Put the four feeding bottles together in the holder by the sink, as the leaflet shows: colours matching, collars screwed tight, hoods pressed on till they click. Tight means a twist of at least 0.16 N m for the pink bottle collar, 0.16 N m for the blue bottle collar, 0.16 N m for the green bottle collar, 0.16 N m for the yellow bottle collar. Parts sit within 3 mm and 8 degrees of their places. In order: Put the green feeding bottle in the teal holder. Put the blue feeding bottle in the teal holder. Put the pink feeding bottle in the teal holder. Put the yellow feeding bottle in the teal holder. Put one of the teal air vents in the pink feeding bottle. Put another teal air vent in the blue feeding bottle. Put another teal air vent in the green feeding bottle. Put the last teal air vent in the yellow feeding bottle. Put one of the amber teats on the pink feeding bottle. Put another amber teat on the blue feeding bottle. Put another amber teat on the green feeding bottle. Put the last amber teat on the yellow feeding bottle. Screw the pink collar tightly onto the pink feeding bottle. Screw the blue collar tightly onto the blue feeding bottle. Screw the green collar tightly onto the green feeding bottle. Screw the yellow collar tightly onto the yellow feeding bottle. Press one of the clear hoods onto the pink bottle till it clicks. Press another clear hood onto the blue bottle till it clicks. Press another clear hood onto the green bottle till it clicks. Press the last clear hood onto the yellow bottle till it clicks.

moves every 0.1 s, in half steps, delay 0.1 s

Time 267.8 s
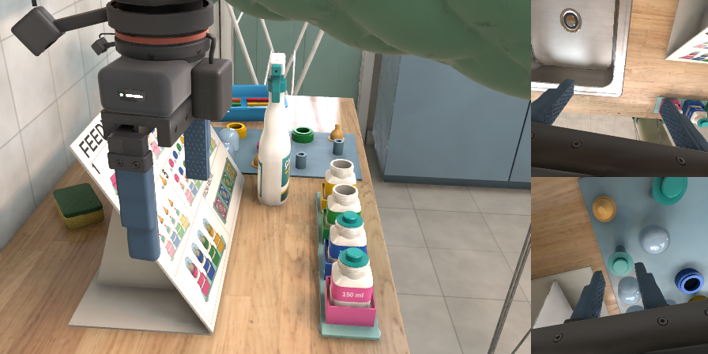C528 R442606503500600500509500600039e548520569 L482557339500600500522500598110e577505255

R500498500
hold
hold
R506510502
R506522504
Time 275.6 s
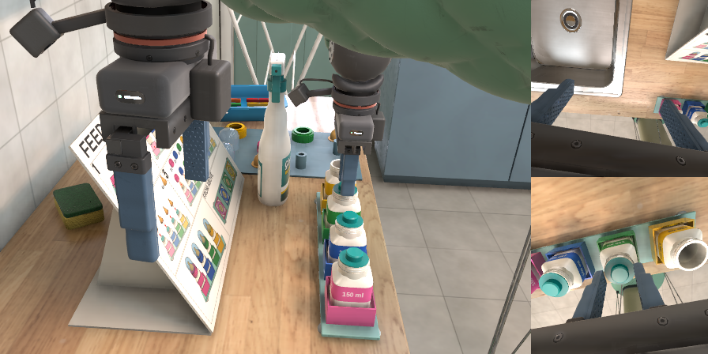C528 R534603433500600500508500600036e543528557 L481557339500600500522500598110e577505256

hold
R502474510
R504452524500500500503
R506444552
R508450580
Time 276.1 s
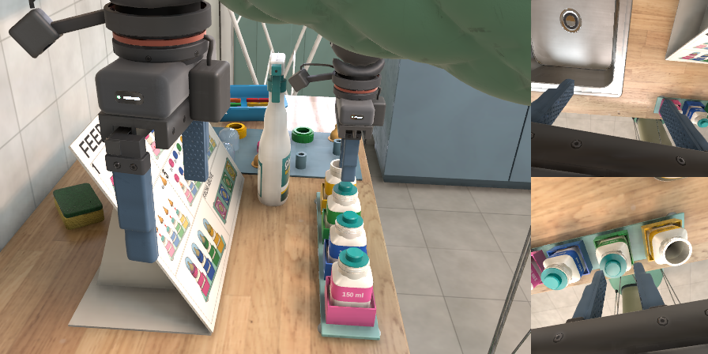C528 R534594441500600500508500600039e545523563 L481557339500600500522500598110e577505256

R508462598
R508478604500502500500
R508488608
R508492610502502500500e568476586
R504494608e570476580
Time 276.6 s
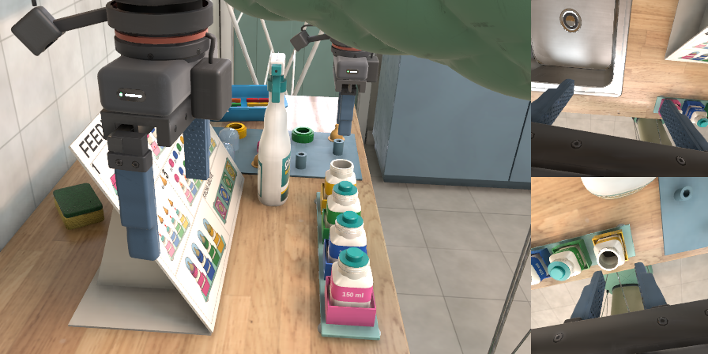C528 R536590466500600500509500600039e562516588 L481557340500600500522500598110e577505256

R500494606e574480576
R494496606500502500500e576482570
R486498604
R472504602500502500500
R458508598
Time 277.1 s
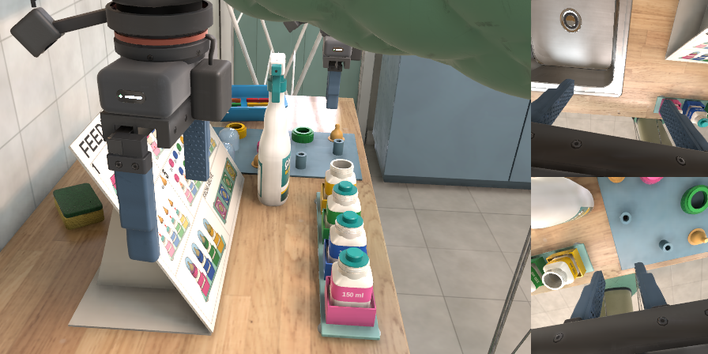C528 R532590495500600500510500599039e584511608 L482557339500600500522500598110e577505256

R442510582502502500500
R424514568502504500500
R412518550
R406518536e466504478
R402516528500502502500e456504470
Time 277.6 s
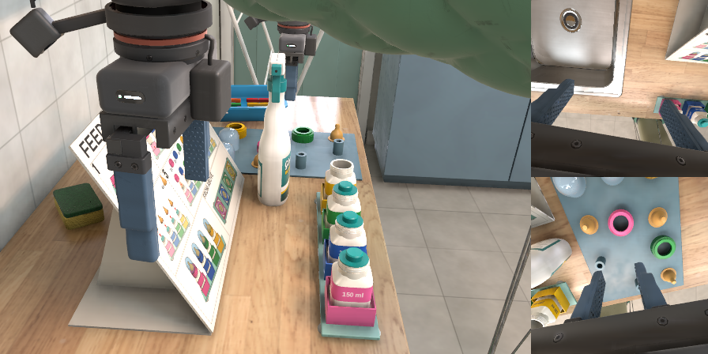C528 R511595511501600500512500599039e586511609 L481557339500600500522500598110e577505256

R398512526e450506464
R400512524500502502500
R400510522
R400508518500502502500
R398506516
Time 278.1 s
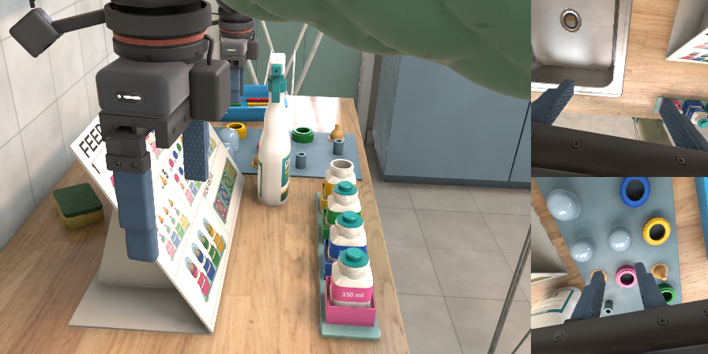C528 R480599518500600500514500599039e574513600 L481557339500600500522500598110e577505256

R398504516500502502500
R394502514500504502500
R394502512e430510428
R398502512
R396502512502502502500
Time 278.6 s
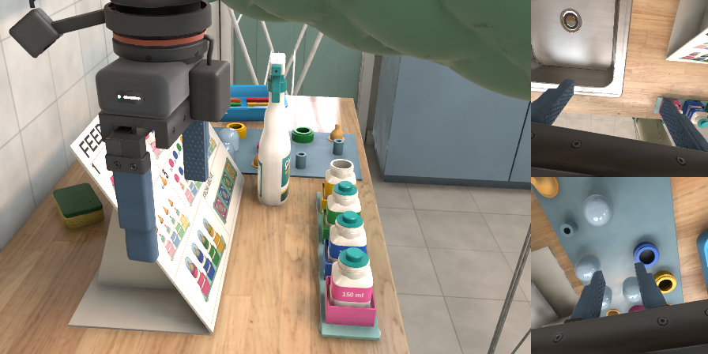C528 R454600521501600500516500599039e560514586 L481557339500600500522500598110e577505256

R396502512
R400504512
R404510510
R428516508
R450518506
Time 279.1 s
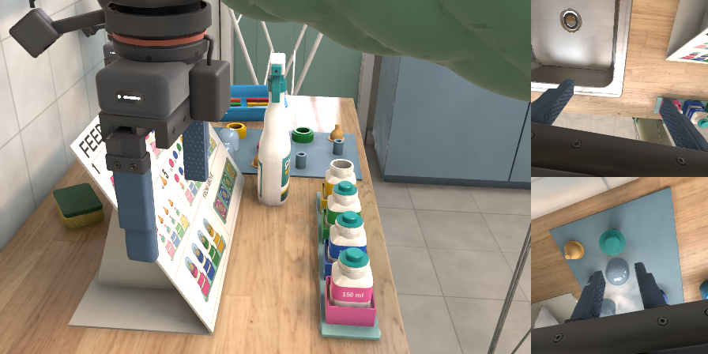C528 R428603523501600500517500599039e545518565 L481557339500600500522500598110e577505256

R476512504500502502500
hold
R504496502
hold
hold
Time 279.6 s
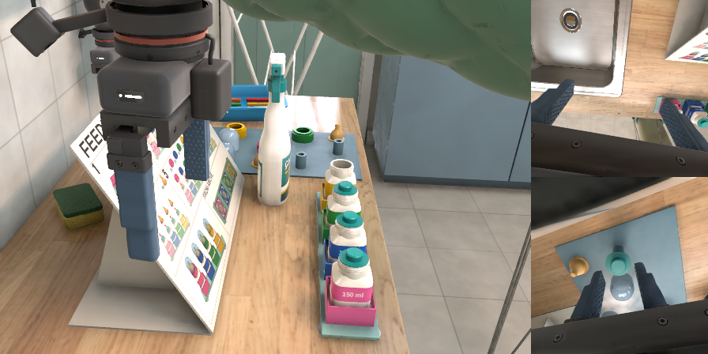C528 R424605524500600500518500598039e543520561 L482557339500600500522500598110e577505255

hold
R500498498
hold
hold
R504496502
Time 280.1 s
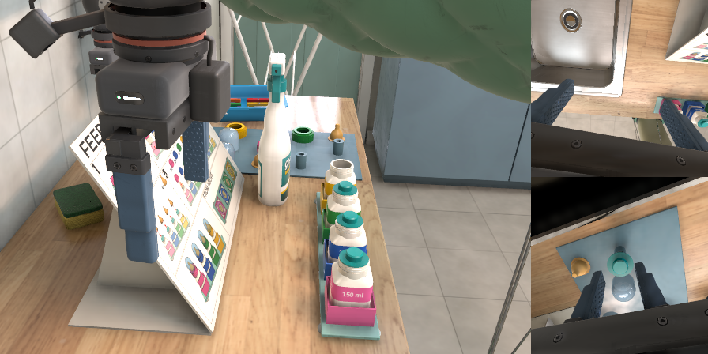C528 R424605523500600500518500598039e543520561 L481557339500600500522500598110e577505255

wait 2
R504510502500498500500
R504524500
R504526500500498500500
R504520502
R504510502
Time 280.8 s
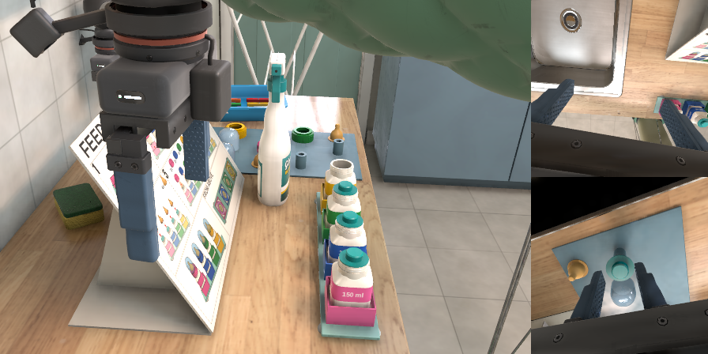C528 R424610523500600500516500599039e543523559 L481557339500600500522500598110e577505255

R504504502
hold
R504496502500500500477
hold
hold
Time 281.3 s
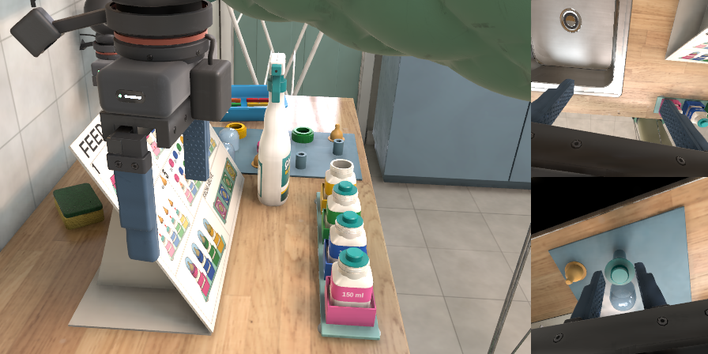C528 R424611523500600500516500599022e543523559 L481557339500600500522500598110e577505255

hold
hold
R504498502500500502494
hold
R504498502500500500500
hold
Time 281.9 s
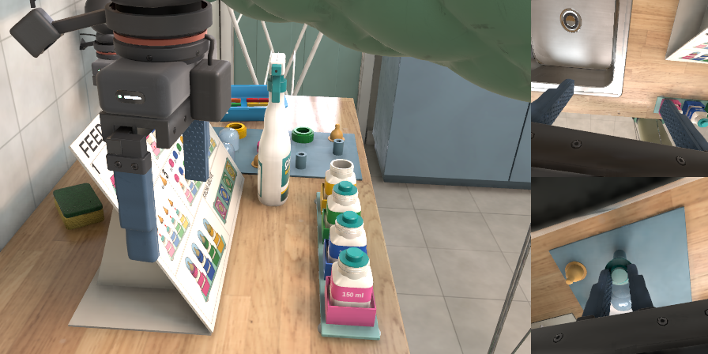C528 R424611523500600500516500599021e543523559 L481557339500600500522500598110e577505255

hold
R504470502
R504440502
R508412500
R522404494
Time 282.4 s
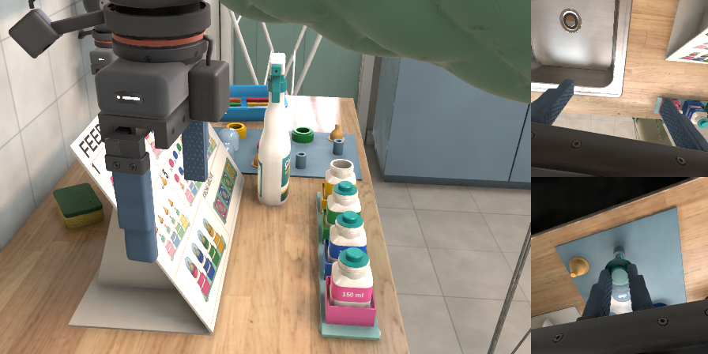C528 R424601523500600500516500599021e544518563 L481557339500600500522500598110e577505255

R550410488
R578430478
R596456474498498498500
R604472470e532488546
R610486470500498498500e536490546
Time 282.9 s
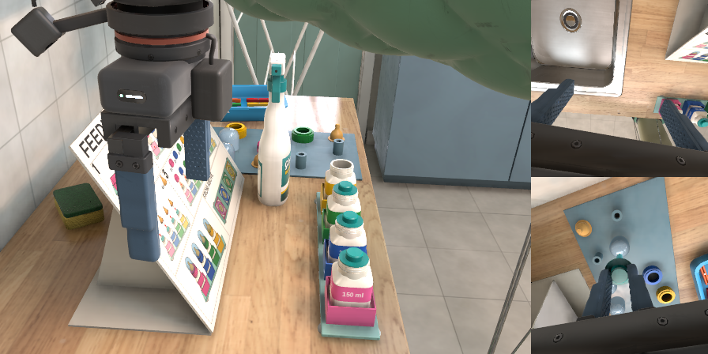C528 R444585517499600500515500599021e554508580 L482557339500600500522500598110e577505255

R608488472e530494538
R608486472498498498500
R610482474498498498500
R610482478
R610484480500498498500
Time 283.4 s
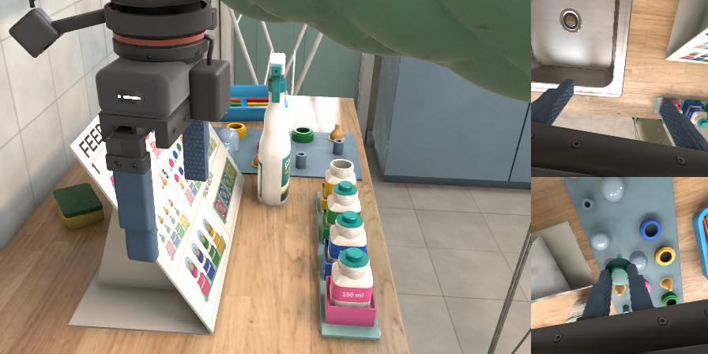C528 R473581510499600501514500599021e567505594 L481557339500600500522500598110e577505255

R612482482500496498500
R612480482e534494530
R610478480498498498500e532488528
R610478476 Le484504508
R606482466500498498500
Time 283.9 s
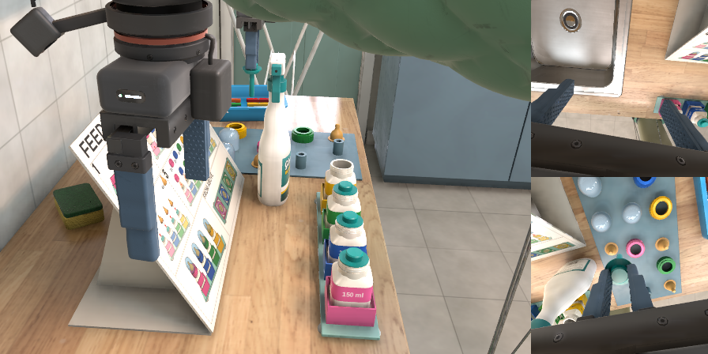C528 R504575504499600501511500599021e578502604 L481557339500600500522500598110e577505256

R602484454
R594492438500496498500
R582492426
R568498414
R556504406498498500500
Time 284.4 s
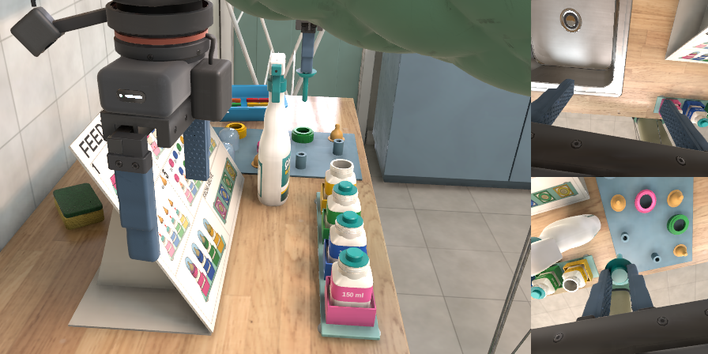C528 R526574485500600501509499600021e575502602 L481557339500600500522500598110e577505256

R546508398
R538512400
R534524402500498500500e426524422
R532534410e432528420
R524540436
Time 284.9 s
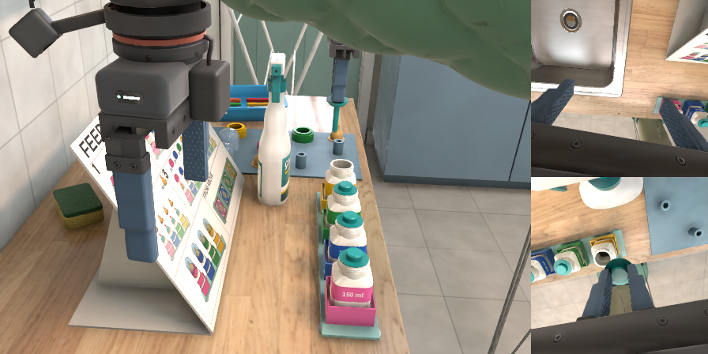C528 R534580461500600501508499600021e556508583 L481557339500600500522500598110e577505256

R516542464498500500500
R510528486
hold
hold
hold
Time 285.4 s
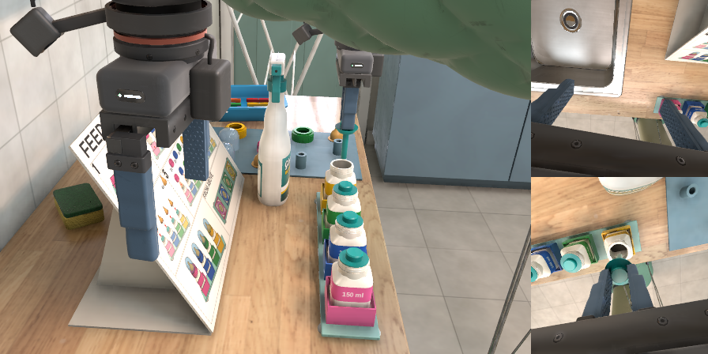C528 R536586456500600500508500600021e554513579 L481557340500600500522500598110e577505256

R500512500
R500528500
R500544500
R502552502
R504550502
